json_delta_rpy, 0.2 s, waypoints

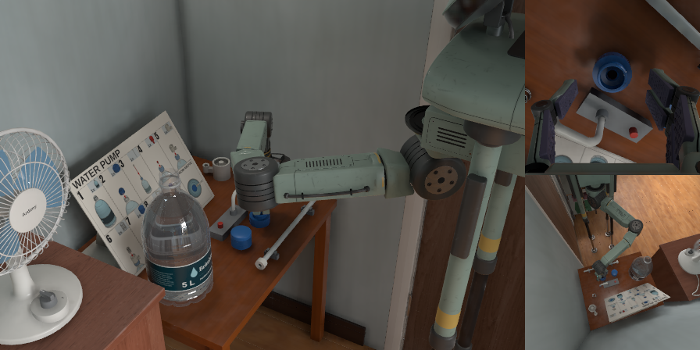R 717 -93 78, 0 0 -100, -62 79 0, 82. Base. Camera -78 1090 1124, 46 -69 -56, -84 -55 -1

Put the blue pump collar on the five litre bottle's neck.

{"arm": {"position": {"x": 0.8, "y": 0.5, "z": -15.0}}}
